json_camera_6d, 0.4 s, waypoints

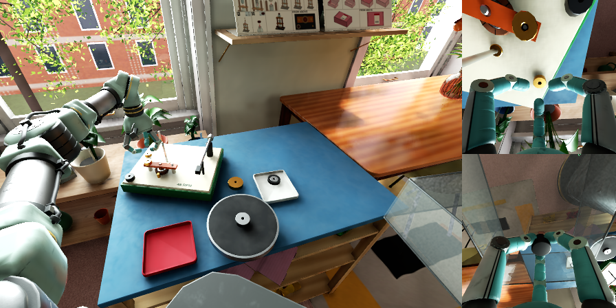R 456 109 237, 1 79 62, -91 -25 32, 15, tips 0 -13 144, 14 10 144, -13 10 145. L -316 -18 762, 0 78 62, -74 42 -53, 34, tips 0 25 132, 21 -12 132, -22 -13 133. Base. Head 24 38. Camera 535, 0 -79 -62
{"right": {"position": [0.456, 0.109, 0.237], "rotation": [-0.409, 0.566, -0.716, -0.913, -0.249, 0.324], "gripper": 0.015, "thumb": [0.000, -0.013, 0.144], "index": [0.014, 0.010, 0.144], "middle": [-0.013, 0.010, 0.145]}, "left": {"position": [-0.316, -0.018, 0.762], "rotation": [0.676, 0.458, -0.577, -0.737, 0.423, -0.528], "gripper": 0.034, "thumb": [0.000, 0.025, 0.132], "index": [0.021, -0.012, 0.132], "middle": [-0.022, -0.013, 0.133]}, "base": [0.000, 0.000, 0.000], "head": [0.418, 0.664]}

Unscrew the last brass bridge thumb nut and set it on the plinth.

{"right": {"position": [0.455, 0.107, 0.236], "rotation": [-0.409, 0.566, -0.716, -0.913, -0.250, 0.323], "gripper": 0.041, "thumb": [0.003, 0.015, 0.124], "index": [-0.033, -0.014, 0.081], "middle": [0.033, -0.012, 0.093]}, "left": {"position": [-0.306, -0.028, 0.722], "rotation": [-0.147, 0.615, -0.775, -0.989, -0.089, 0.117], "gripper": 0.034, "thumb": [0.000, 0.024, 0.132], "index": [0.021, -0.012, 0.132], "middle": [-0.021, -0.012, 0.133]}, "base": [0.000, 0.000, 0.000], "head": [0.418, 0.664]}
